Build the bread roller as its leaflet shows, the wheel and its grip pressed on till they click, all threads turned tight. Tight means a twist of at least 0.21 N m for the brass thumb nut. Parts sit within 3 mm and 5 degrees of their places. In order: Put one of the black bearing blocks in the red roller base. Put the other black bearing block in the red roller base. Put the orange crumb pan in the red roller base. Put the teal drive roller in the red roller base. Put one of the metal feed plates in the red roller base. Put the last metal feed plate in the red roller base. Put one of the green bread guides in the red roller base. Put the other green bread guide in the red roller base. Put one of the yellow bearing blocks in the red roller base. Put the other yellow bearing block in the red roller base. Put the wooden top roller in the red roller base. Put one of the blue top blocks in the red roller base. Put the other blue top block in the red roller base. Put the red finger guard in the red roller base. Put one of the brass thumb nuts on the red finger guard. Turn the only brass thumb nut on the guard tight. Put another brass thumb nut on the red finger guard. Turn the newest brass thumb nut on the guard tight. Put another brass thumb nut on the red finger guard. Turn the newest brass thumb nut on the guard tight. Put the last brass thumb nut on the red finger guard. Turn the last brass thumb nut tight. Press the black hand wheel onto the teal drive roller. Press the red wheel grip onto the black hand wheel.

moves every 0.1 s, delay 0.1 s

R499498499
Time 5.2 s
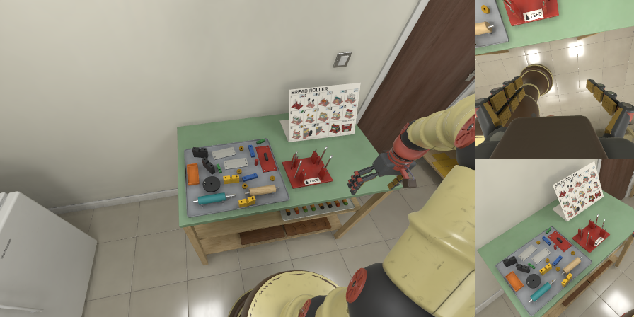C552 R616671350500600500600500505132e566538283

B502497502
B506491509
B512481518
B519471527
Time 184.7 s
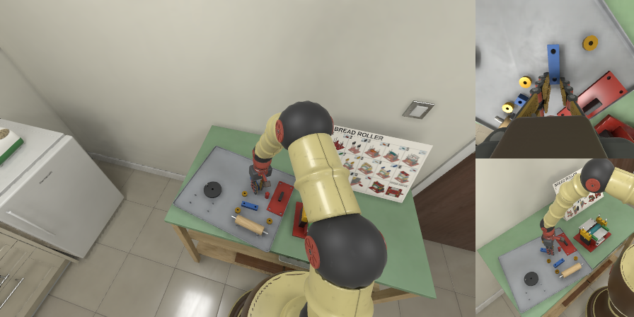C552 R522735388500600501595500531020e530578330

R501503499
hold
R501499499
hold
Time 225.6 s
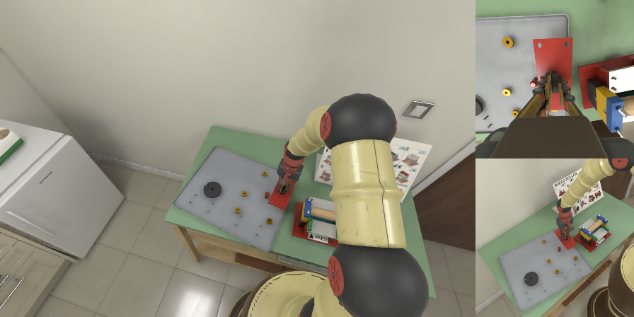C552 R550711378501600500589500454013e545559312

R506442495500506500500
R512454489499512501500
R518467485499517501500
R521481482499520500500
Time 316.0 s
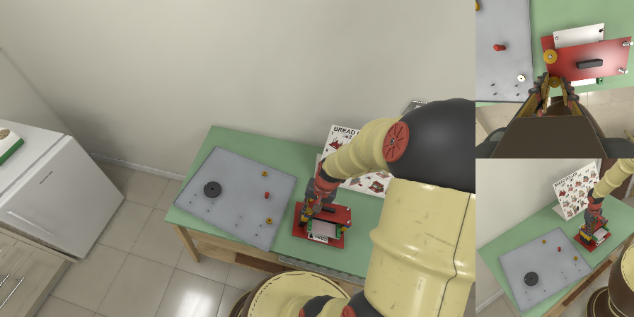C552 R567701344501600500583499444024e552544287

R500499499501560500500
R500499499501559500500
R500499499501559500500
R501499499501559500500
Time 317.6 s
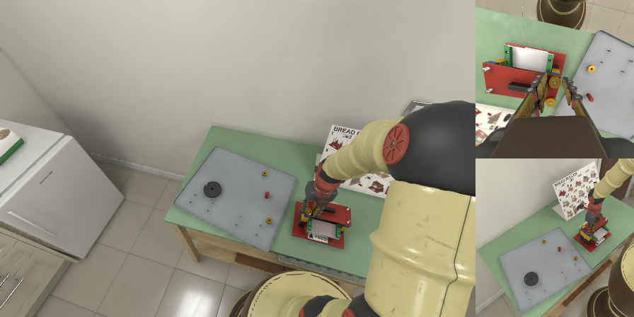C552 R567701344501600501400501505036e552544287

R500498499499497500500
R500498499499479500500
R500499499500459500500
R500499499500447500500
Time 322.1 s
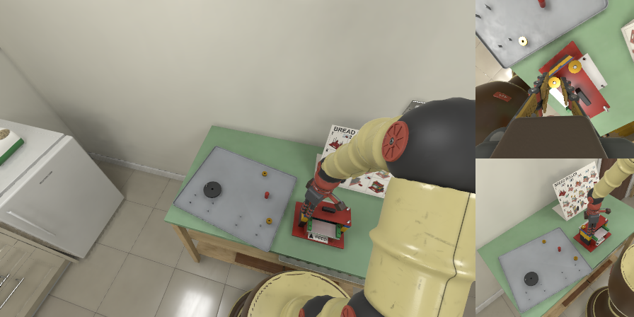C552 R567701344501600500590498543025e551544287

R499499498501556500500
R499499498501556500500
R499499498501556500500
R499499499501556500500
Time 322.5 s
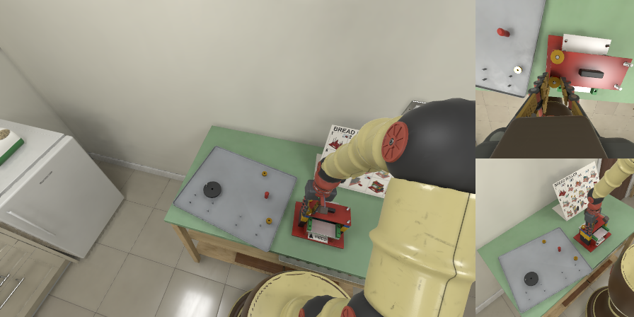C552 R567701344501600500595499468025e551544287

R499499499501556500500
R499499499501556501500
R499499499501555500500
R499499499501555500500
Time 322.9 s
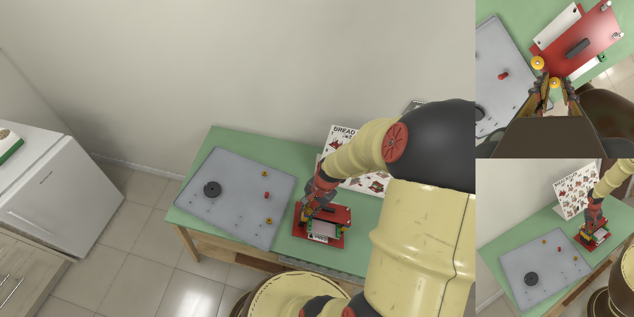C552 R567701344501600500546499411025e551544287

R499499499501556500500
R499499500502557500500
R501499500501556500500
R501499499501556500500
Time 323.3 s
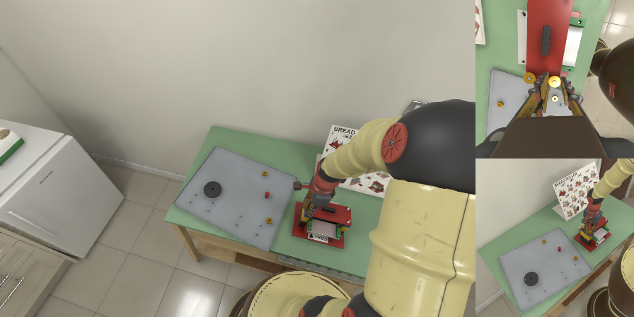C552 R567701344502600500472501404025e552544287

R501499498501553500513
R501499498501536500500
R500498499501516500500
hold
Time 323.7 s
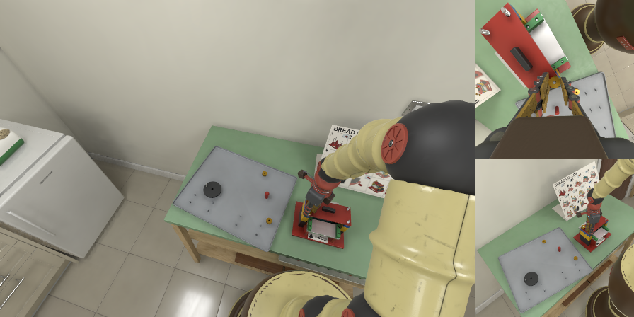C552 R567701344501600500424501435025e551545287

hold
hold
hold
hold
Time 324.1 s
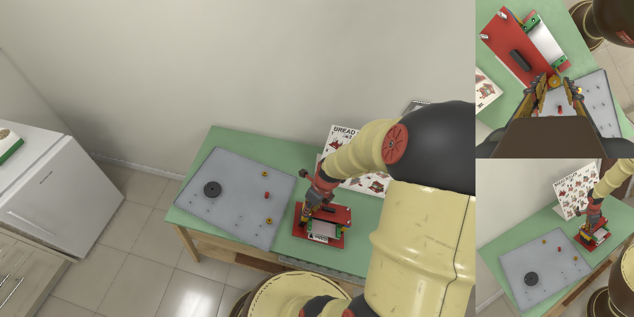C552 R567701344501600501423501436038e551544287

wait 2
R500490499
R500480500500499500503
R497473505500494500500
R494474511500488500500
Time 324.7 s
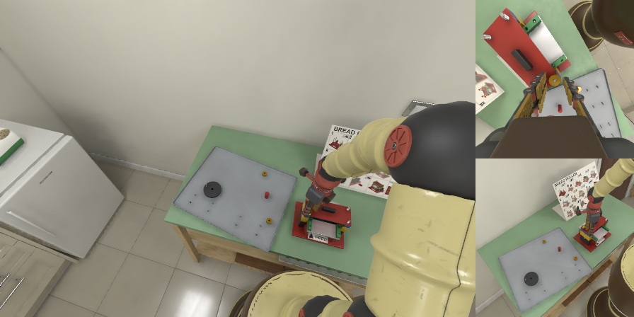C552 R567696344501600501424502435038e550542282

R491484518500483500500
R489494522499481500500
R488502522499480501500
R489503522500479501500
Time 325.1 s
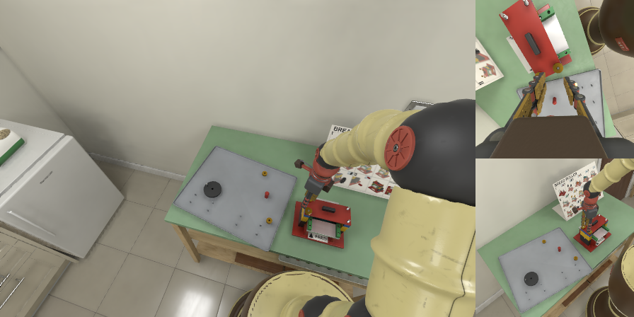C552 R563691352502600500441501419041e549542287

R489503520501479501500
R489503520501479500500
R489503520500480500500
R489503522500480500500
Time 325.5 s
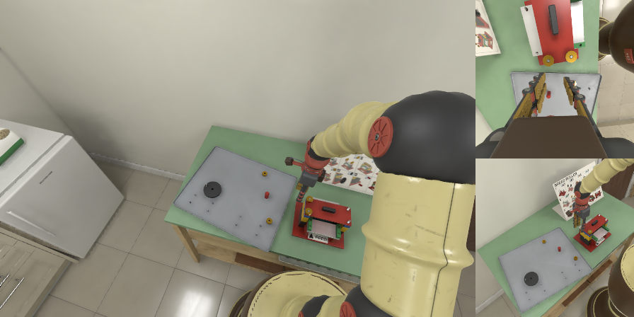C552 R559693361501600501467501406041e548545293

R489504522500480501500
R489504521500479501500
R489503521501479501500
R489503521501479500500
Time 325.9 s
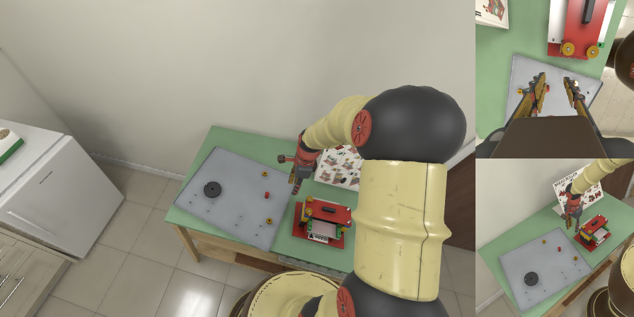C552 R554695370501600500495500400041e546548300

R489504520501480500500
R490505521501480500500
R490506521500480501500
R490506520500480501500
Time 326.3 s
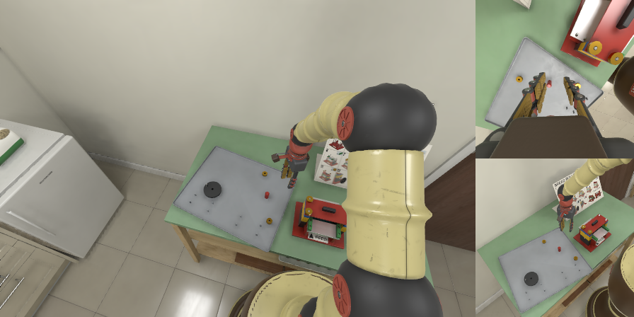C552 R550697379501600501524500403041e545552307

R490507519500479501500
R490508519501479500500
R490509518501480500500
R491509518501480500500
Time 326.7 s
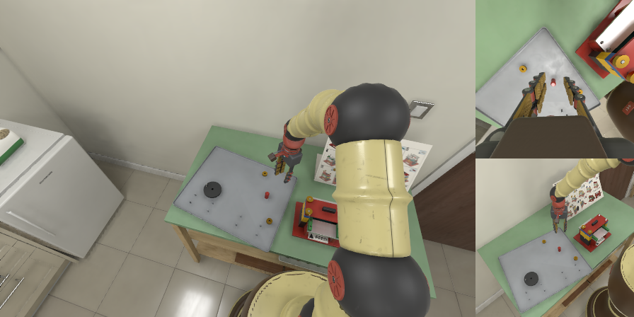C552 R546701387500600500551500414041e543557313

R491510518500480501500
R491512518500479501500
R491513517501479500500
R492513516501480500500
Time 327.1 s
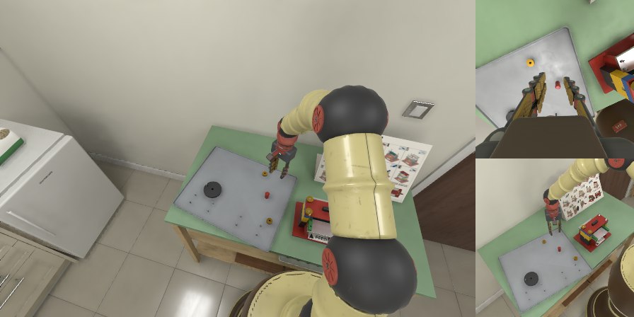C552 R542706394500600499573500432041e541563320

R492513516501480500500
R492514516500480500500
R492516516500479500500
R492516516501479501500
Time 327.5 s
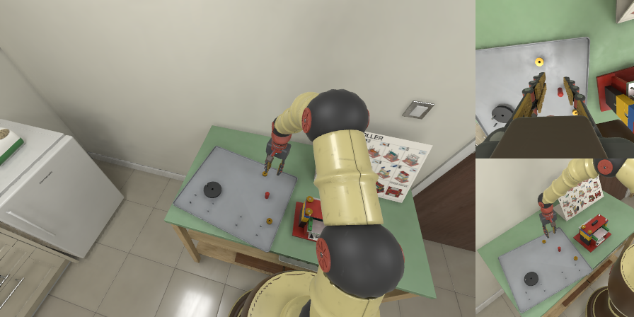C552 R539712401500600499589499455041e539570327

R492516516501479501500
R493515515501480500500
R493516515501480500500
R493517515501481500500
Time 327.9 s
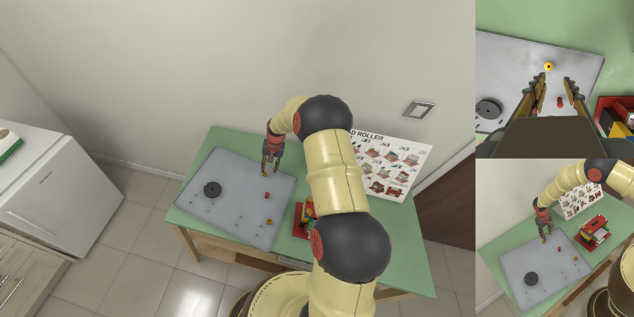C552 R535719408500600499598500482041e538577333

R494521511500486500500
R497524506500492500500
R500520501501496501500
R501512500
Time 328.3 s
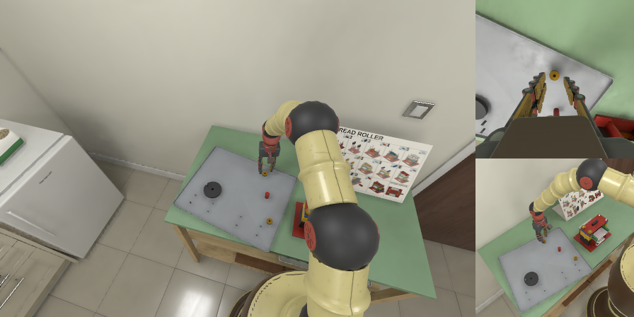C552 R533729412501600499600499500041e537585338

R501504498
hold
hold
hold
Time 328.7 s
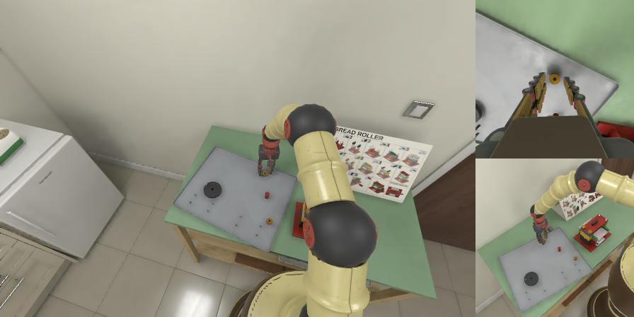C552 R533731412500600500600500501041e537586338

hold
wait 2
R502498499
hold
R502498499
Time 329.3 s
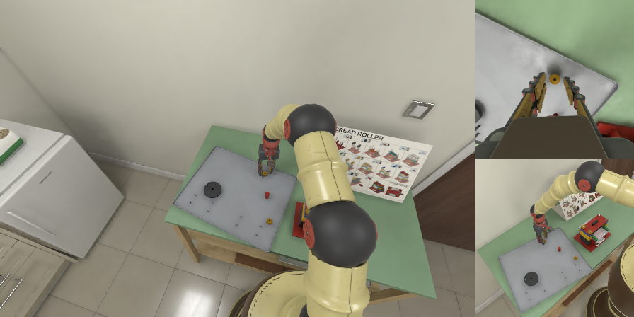C552 R533731412500600500600500500041e537586338

hold
hold
R500503499
R500507499500500499460
R500510498
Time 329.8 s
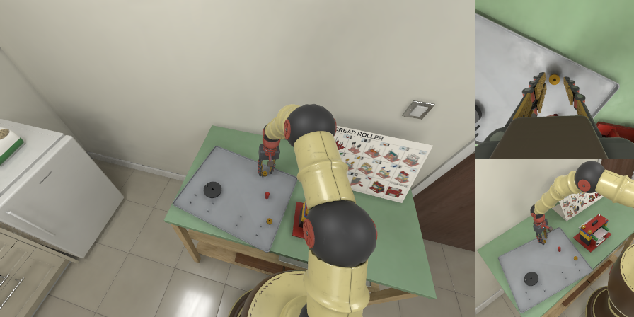C552 R533733412500600500600500501041e537587339

R501507499
R501504499
hold
hold
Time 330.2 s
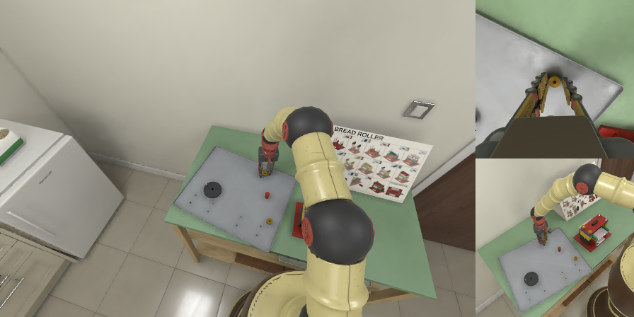C552 R533735412501600500600499500026e536589339

hold
hold
hold
R501489499
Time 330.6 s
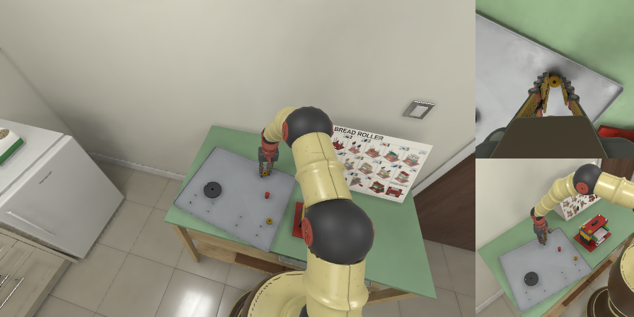C552 R533735412501600500600499500025e536589339

R502479498
R504466497500498500500
R507460493499495500500
R512462490500489501500
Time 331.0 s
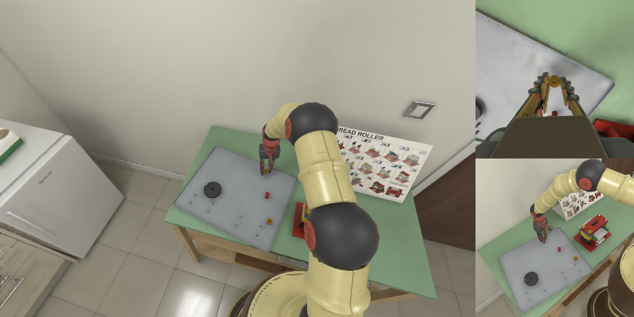C552 R534724411501600500600499503024e537581335

R518470485499483501500
R521478482499480500500
R522479482500480500500
R521480482500480500500
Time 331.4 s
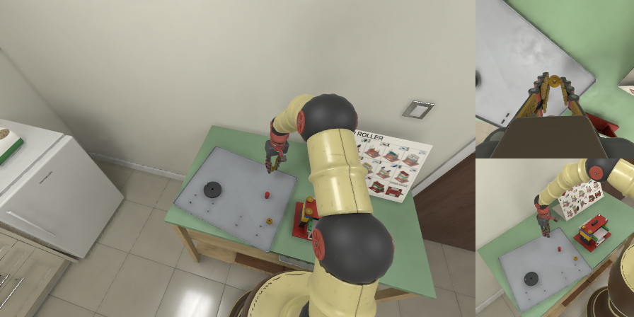C552 R541715405500600500596500528024e541572328

R521479482500479500500
R521480481499479500500
R522480481499480500500
R522481481499480499500
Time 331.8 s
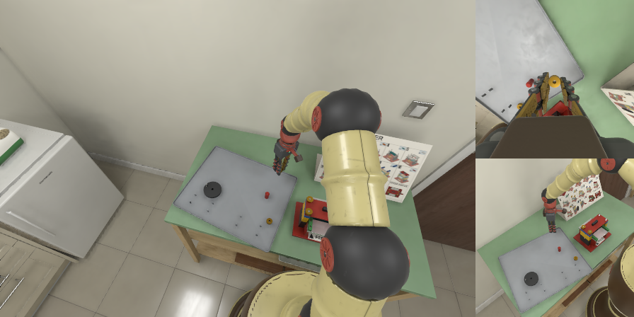C552 R550707398500600500584500554024e545564322

R522482481500480499500
R522484481500480500500
R522485480500480500500
R523485480499479500500
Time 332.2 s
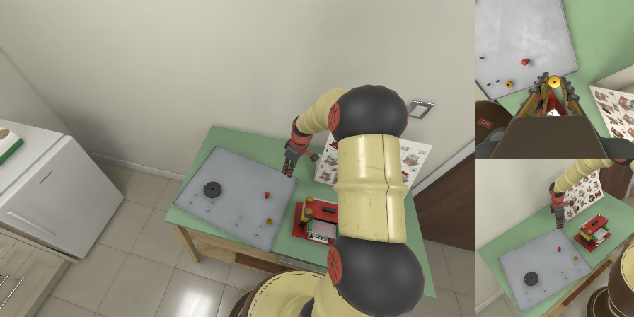C552 R558701391500600501565500576024e549558315

R523486480499479500500
R524487480499480500500
R524489480500480500500
R524490479500480499500
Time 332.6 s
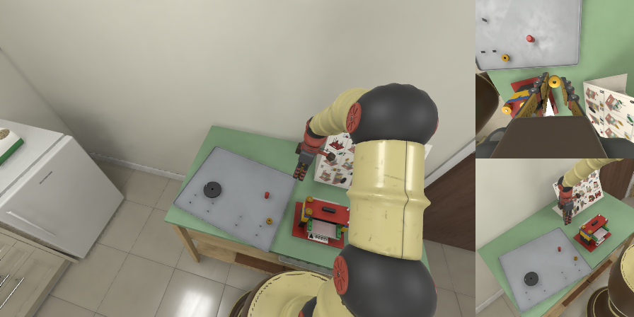C552 R567696383499600500541500591024e553554308

R524490478500479499500
R523492478500479500500
R524493478500480500500
R525493478499480500500
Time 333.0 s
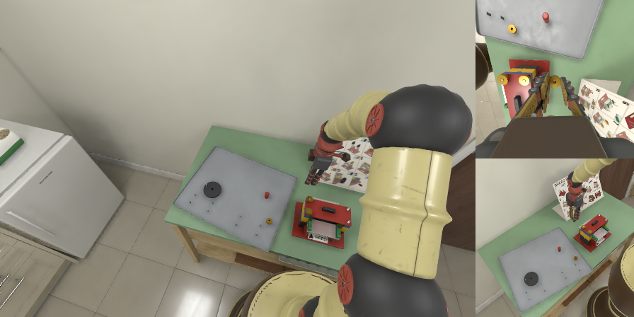C552 R577694375500600501513499599024e557550302

R525493478499480499500
R524493478500480499500
R524493478500480500500
R524493478500479500500
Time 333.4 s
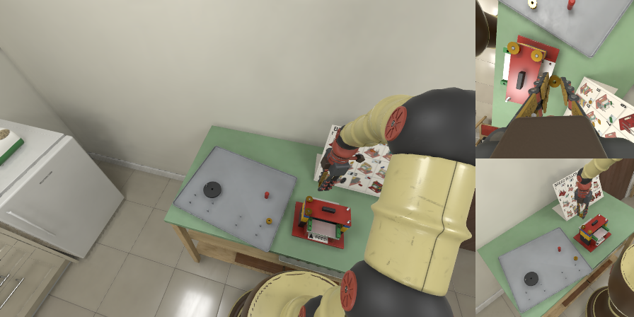C552 R587691366500600501485499599024e560548296

R524493478500479500500
R524493478500479499500
R524493478499480499500
R524492479499480499500
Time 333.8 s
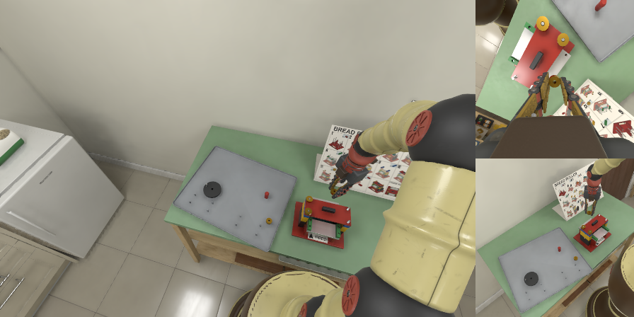C552 R597689358500600501457499590024e563546291

R524493478499480500500
R524494478500480500500
R523496478500480500500
R517505483500485499500
